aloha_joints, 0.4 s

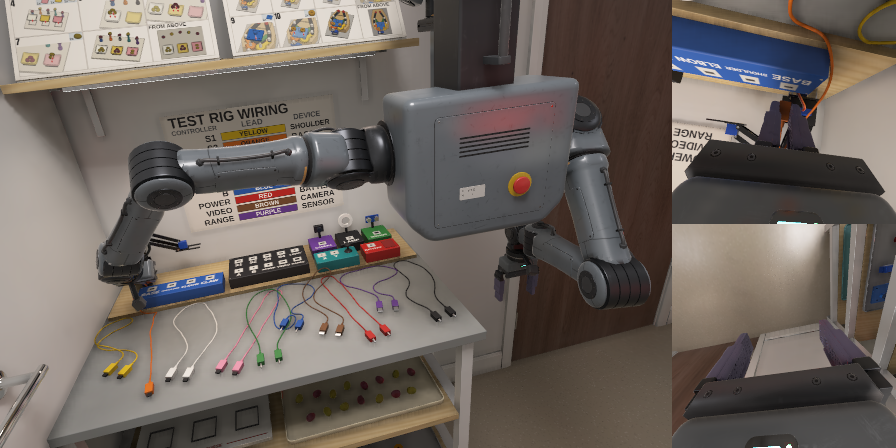R joints -45 -7 7 132 -10 -86 0, 175 -260 691, 0 0 -100, 0 100 0, 94. L joints 55 109 -108 79 16 28 93, 315 783 890, 78 2 -62, -3 100 0, 15. Torso joints 454. Base. Camera -727 391 1431, 90 -13 -41, -19 -98 -10
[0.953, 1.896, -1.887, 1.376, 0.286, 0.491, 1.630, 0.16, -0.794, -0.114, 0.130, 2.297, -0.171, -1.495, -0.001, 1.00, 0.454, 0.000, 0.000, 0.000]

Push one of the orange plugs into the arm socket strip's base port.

[0.957, 1.886, -1.903, 1.367, 0.298, 0.489, 1.634, 0.00, -0.794, -0.114, 0.130, 2.297, -0.171, -1.495, -0.002, 1.00, 0.454, 0.000, 0.000, 0.000]
